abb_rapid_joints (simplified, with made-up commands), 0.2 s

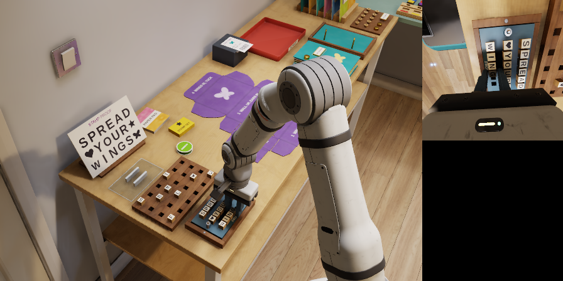R joints 29 29 125 0 26 -119, 430 -206 41, 0 0 -100, 100 0 0, 22. Torso joints 478. Base. Camera 99 466 993, 38 -63 -68, -84 -54 2
MoveAbsJ [29.1,29.0,125.0,-0.2,26.0,-119.0], v10, fine, tool0;
g_MoveTo 21.8;
Set_torso [478.3];
Set_base [0.0,0.0,0.0];

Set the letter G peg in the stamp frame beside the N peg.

MoveAbsJ [29.1,29.0,125.0,-0.3,25.8,-118.8], v10, fine, tool0;
g_MoveTo 29.7;
Set_base [0.2,0.0,0.0];
